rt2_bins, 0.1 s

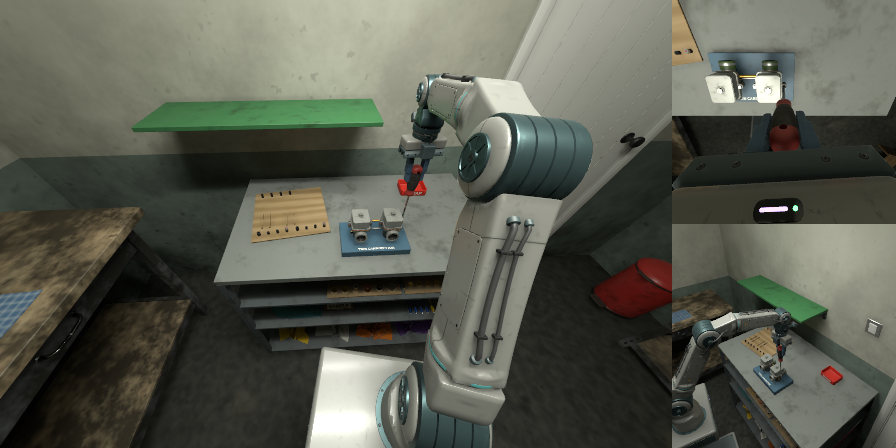R 599 5 287, -6 -1 -100, 27 -96 0, 31. Camera 3 161 672, 69 9 -72, 13 -99 0

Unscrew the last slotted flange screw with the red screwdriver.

0 127 129 128 128 128 170 203
